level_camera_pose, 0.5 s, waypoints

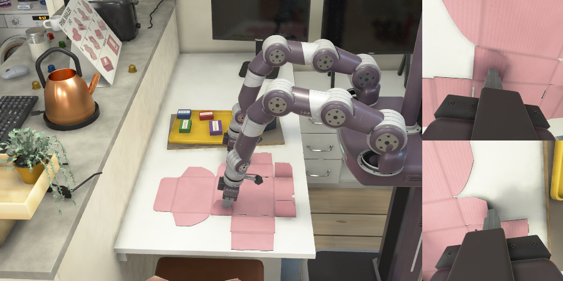R 16 1137 1545, -21 98 3, 8 -1 100, 0. L -5 1141 1290, -20 97 16, 12 -14 98, 0. Base. Camera 1164, -3 56 83, 100 5 0
R504784636479598503508499600000 L499785572480597516512486598000 B500500500

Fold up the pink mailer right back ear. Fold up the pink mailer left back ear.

R504775629478598499508503600000 L499788573480597516512486598000
